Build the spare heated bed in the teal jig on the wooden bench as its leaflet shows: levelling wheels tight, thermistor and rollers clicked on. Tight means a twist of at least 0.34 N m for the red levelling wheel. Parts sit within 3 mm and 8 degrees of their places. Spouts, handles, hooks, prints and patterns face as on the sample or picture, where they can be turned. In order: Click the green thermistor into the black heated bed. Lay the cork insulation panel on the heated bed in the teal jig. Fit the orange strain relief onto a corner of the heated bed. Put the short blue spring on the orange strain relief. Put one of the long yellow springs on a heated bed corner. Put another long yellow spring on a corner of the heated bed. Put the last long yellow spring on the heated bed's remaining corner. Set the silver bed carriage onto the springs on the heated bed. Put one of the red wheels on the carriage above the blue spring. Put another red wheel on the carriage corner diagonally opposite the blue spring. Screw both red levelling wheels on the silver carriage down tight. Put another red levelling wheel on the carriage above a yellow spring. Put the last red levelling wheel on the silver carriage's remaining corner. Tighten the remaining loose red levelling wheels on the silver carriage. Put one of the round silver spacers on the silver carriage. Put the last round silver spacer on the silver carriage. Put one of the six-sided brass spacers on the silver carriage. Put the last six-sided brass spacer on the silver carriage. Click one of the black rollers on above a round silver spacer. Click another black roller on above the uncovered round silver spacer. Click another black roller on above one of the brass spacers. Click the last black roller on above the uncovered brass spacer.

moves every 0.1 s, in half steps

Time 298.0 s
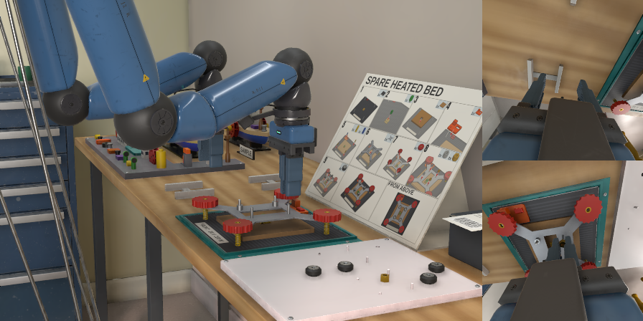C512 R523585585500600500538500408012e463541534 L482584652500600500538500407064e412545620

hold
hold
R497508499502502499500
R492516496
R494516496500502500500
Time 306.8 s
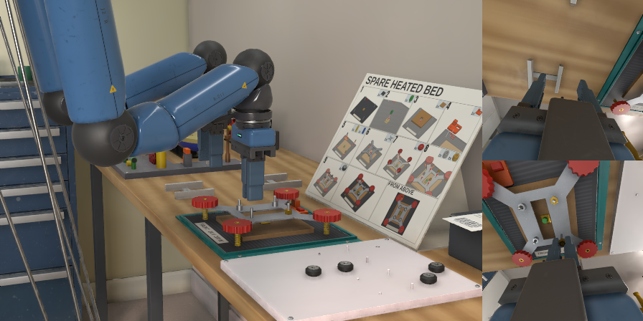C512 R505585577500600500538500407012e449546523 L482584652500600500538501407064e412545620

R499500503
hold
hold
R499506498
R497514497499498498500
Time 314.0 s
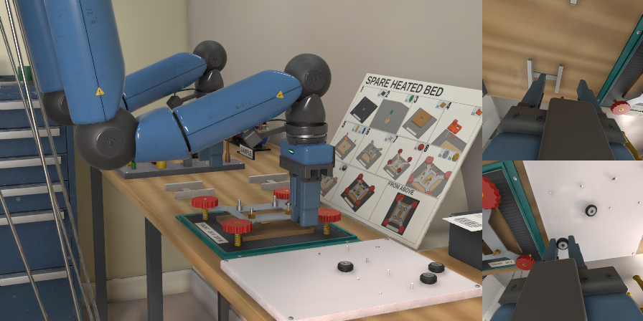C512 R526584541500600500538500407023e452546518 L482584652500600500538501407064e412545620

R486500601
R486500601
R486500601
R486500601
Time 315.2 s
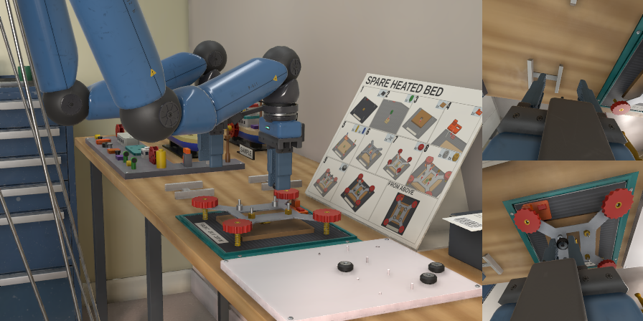C512 R518585598500600500538500407023e465539541 L482584652500600500538501407064e412545620

R499500509
hold
hold
hold
R497506497
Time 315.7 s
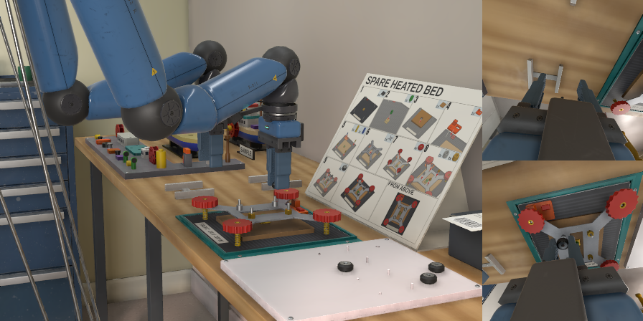C512 R518585599500600500538500407023e465539541 L482584652500600500538501407064e412545620

R492512496499500498500
R492514496
R495512498
R497514499
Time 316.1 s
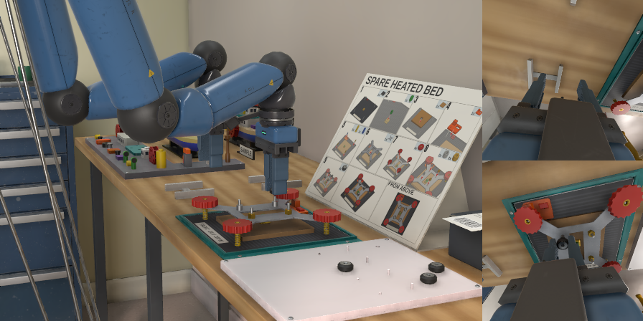C512 R517588599500600500538500407023e463540540 L482584652500600500538501407064e412545620

R497514499
R497514499
R500514500
hold
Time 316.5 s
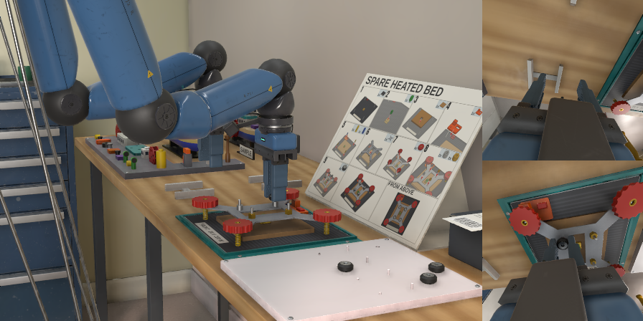C512 R517591599500600500538500407023e463540540 L482584652500600500538501407064e412545620

hold
hold
R500500500500500500511
hold
hold
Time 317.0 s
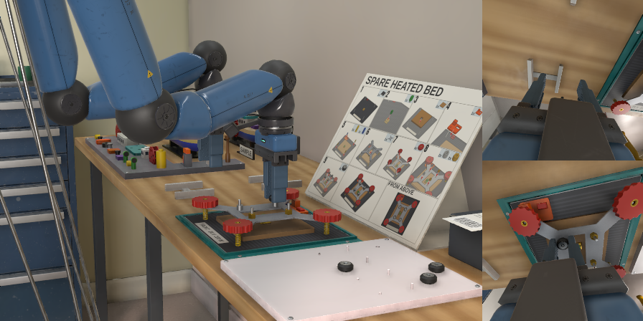C512 R517591599500600500538500407031e463540540 L482584652500600500538501407064e412545620

hold
hold
hold
R500494500
R500486500
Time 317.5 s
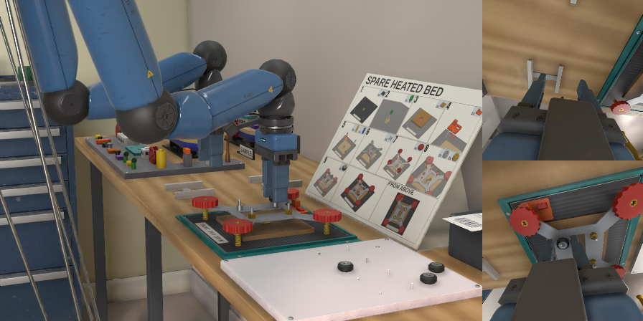C512 R517590599500600500538500407034e463540540 L482584652500600500538501407064e412545620

R500482500
R500484500
R499490498
hold
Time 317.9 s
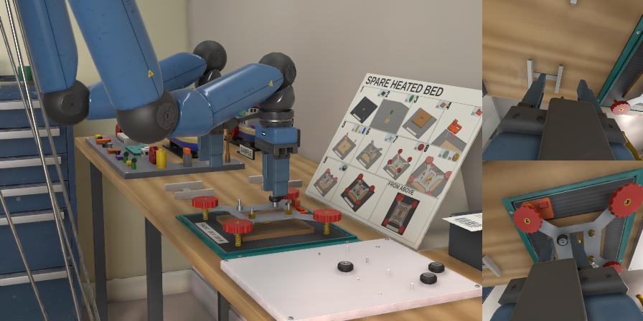C512 R517587598500600500538500407034e463540540 L482584652500600500538501407064e412545620

R500498500
R500498500500498500466
hold
hold
hold
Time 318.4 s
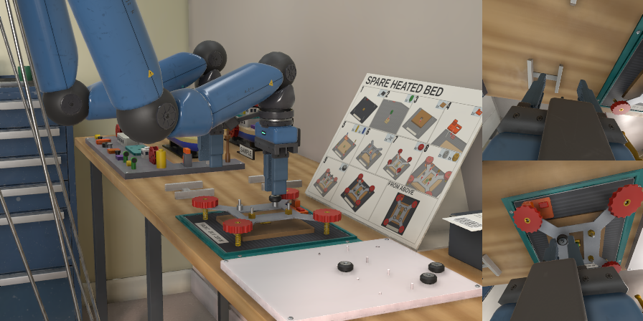C512 R517587599500600500539500408015e463540540 L482584652500600500538501407064e412545620

hold
hold
R500502500
R500508500
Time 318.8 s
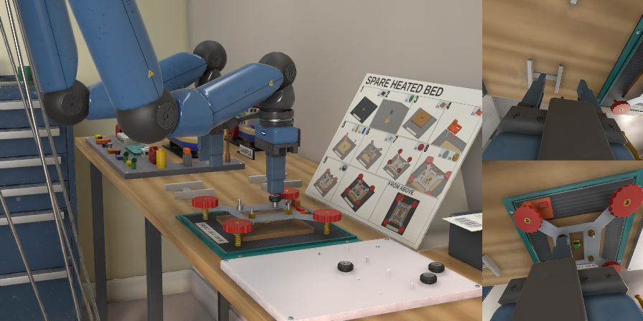C512 R517588599500600500539500408000e463540540 L482584652500600500538501407064e412545620

R498514501
R498520501
R500526500
R499532498
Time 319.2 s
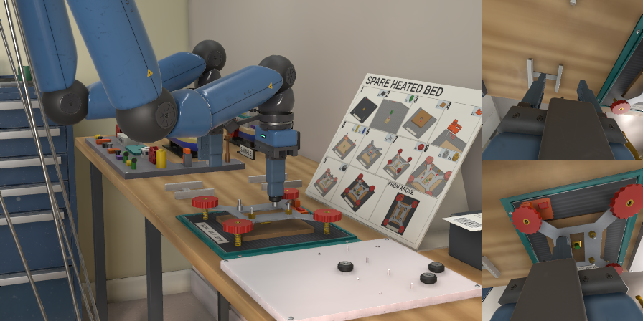C512 R517589599501600500539500408000e464540540 L482584652500600501538501407064e412545620

R499536498
R499538498
R499536498
R499530498
